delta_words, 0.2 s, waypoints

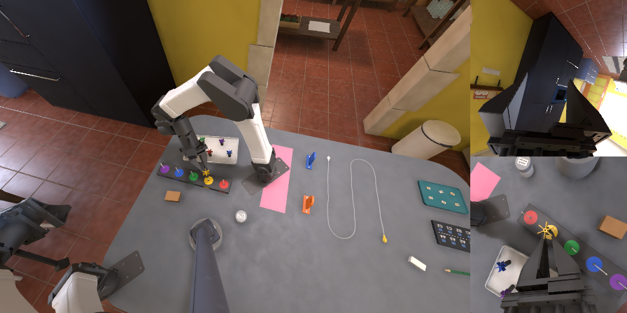R -106 558 267, 30 82 -49, -86 0 -51, 11. L -520 518 111, -26 50 83, -91 15 -38, 75. Camera 629, 0 86 51, 100 0 0

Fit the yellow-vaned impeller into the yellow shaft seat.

R down 12 tipaway 0 close 3
